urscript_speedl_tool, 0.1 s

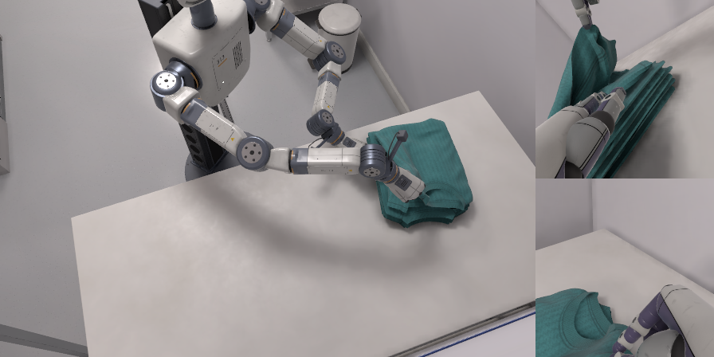R 393 1143 568, 34 87 36, 73 0 -68, 0, tips 16 37 126, 17 50 125, 6 45 63, -10 43 56, -22 41 51. L 268 1298 707, 31 93 -19, -80 36 47, 28, tips 55 -104 74, 27 -143 97, 4 -151 104, -17 -144 98, -40 -123 85. Base. Camera 1333, -3 89 46, 100 4 0

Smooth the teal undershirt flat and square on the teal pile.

speedl(in_tool([0.000, 0.000, 0.000, 0.00, 0.00, 0.00]), a=5) # right
rq_move(255) # right
set_thumb([0.000, 0.000, 0.000]) # right
set_index([0.000, 0.000, 0.000]) # right
set_middle([0.000, 0.000, 0.000]) # right
set_ring([0.000, 0.000, 0.000]) # right
set_little([0.000, 0.000, 0.000]) # right
speedl(in_tool([0.030, 0.096, -0.081, -0.04, 0.04, 0.09]), a=5) # left
rq_move(177) # left
set_thumb([0.000, 0.000, 0.000]) # left
set_index([0.000, 0.000, 0.000]) # left
set_middle([0.000, 0.000, 0.000]) # left
set_ring([0.000, 0.000, 0.000]) # left
set_little([0.000, 0.000, 0.000]) # left
set_base([0.000, 0.000, 0.00])
